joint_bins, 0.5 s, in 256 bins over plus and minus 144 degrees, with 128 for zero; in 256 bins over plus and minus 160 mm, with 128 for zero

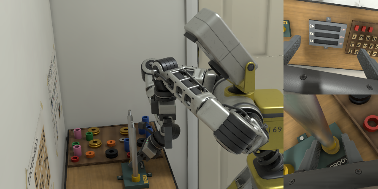R joints 101 18 -126 126 -139 87 133, 426 -97 39, 70 -16 -69, -23 -97 0, 42. L joints 146 59 -106 115 130 -107 58, 305 245 322, 0 0 -100, 0 100 0, 110. Torso joints 272. Base. Camera 363 1465 945, 1 -93 -37, -100 1 -5

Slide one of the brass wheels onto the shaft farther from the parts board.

131 131 134 133 140 127 125 98 128 128 128 128 128 128 128 255 128 128 128 128
